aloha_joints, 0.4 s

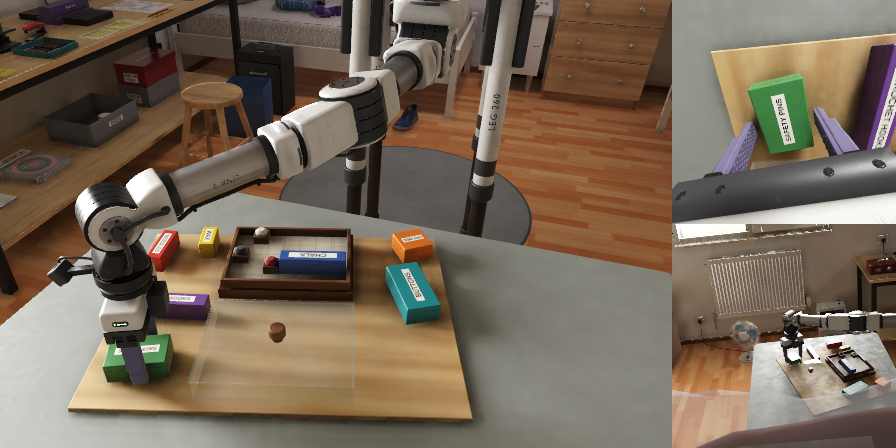R joints 5 91 103 40 79 82 25, 878 -292 38, 1 -1 -100, -93 -36 -1, 71. Torso joints 600. Base. Camera 1329 92 613, -80 -20 -56, -24 97 1
[0.086, 1.596, 1.805, 0.705, 1.375, 1.428, 0.432, 0.64, 0.600, 0.000, 0.000, 0.000]

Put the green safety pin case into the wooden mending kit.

[0.084, 1.594, 1.806, 0.708, 1.376, 1.425, 0.431, 0.39, 0.600, 0.000, 0.000, 0.000]
